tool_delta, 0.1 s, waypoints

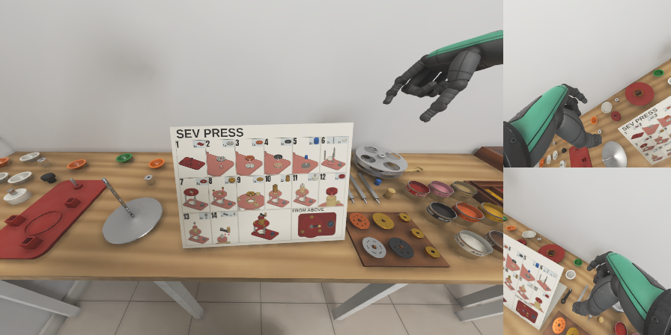R 314 121 341, -37 93 -6, -19 -1 98, 49, tips 15 2 124, 16 90 125, 6 44 75, -10 40 66, -21 39 59. L -174 -61 346, 0 100 0, 0 0 -100, 49, tips 15 -3 124, 16 -90 125, 6 -43 74, -10 -40 66, -21 -39 60. Base. Head 0 32. Camera 435, 0 64 77, 100 0 0

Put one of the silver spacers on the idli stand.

R419540535492500519477t500516500i500484500m500499501r500500499l500500500 L500500500500500500486t500493500i500507500m500500501r500500501l501500501 B500500500 E500499
